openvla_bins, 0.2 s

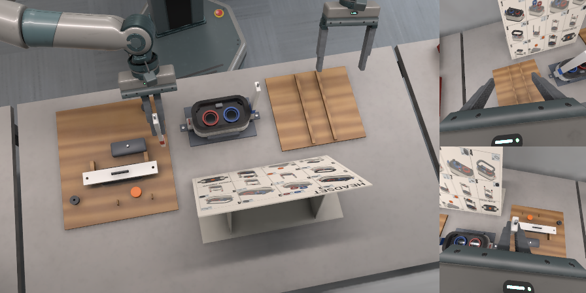R -157 -45 1062, 8 76 65, -98 17 -8, 11. L 325 -218 1119, 1 79 61, -100 4 -4, 105. Camera 1218, 2 -30 -95

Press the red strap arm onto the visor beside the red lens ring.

152 103 144 128 128 128 0 128 128 128 128 128 128 209
